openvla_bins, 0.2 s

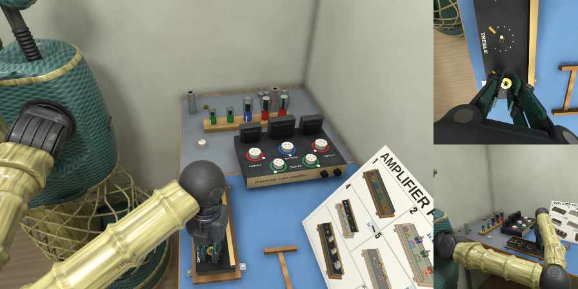R -14 248 668, 5 76 64, 96 14 -24, 18. Base. Camera 685, -5 -76 -64

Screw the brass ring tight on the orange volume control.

128 128 128 128 129 129 0 128 128 128
